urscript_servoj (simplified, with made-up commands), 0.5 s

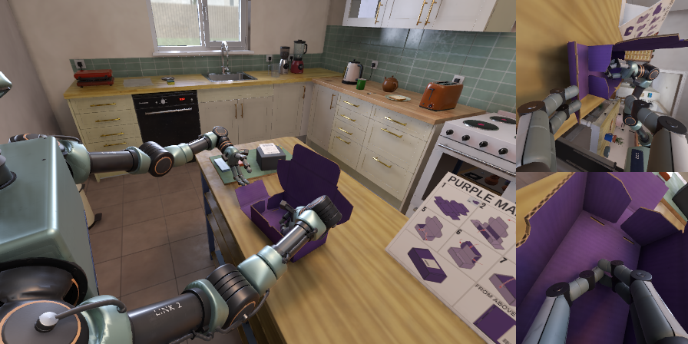R joints 47 -11 56 33 -92 -19, 649 20 872, 7 67 -74, 84 37 41, 0, tips 0 -6 144, 12 2 146, -12 2 144. L joints 59 22 30 79 -107 83, 639 248 951, 1 -93 -37, 0 -37 93, 64, tips 0 42 146, 12 -41 147, -12 -38 147. Torso joints 644. Base. Camera 193 -442 1473, 50 69 -52, 82 -57 3
right: servoj([0.8233, -0.1944, 0.9740, 0.5830, -1.6053, -0.3365])
right: rq_move(255)
right: set_thumb([0.000, -0.006, 0.144])
right: set_index([0.012, 0.002, 0.146])
right: set_middle([-0.012, 0.002, 0.144])
left: servoj([1.0233, 0.3840, 0.5260, 1.3708, -1.8715, 1.4507])
left: rq_move(125)
left: set_thumb([0.000, 0.042, 0.146])
left: set_index([0.012, -0.041, 0.147])
left: set_middle([-0.012, -0.038, 0.147])
set_torso([0.644])
set_base([0.000, 0.000, 0.0000])

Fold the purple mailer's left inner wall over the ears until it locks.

right: servoj([0.8256, -0.1944, 0.9348, 0.5833, -1.5923, -0.3424])
right: set_thumb([0.000, -0.005, 0.144])
right: set_index([0.012, 0.002, 0.145])
right: set_middle([-0.012, 0.002, 0.146])
left: servoj([0.9424, 0.3527, 0.6972, 1.1335, -1.8399, 1.4888])
left: rq_move(123)
left: set_index([0.012, -0.042, 0.147])
left: set_middle([-0.012, -0.040, 0.146])
set_base([0.000, 0.000, 0.0001])
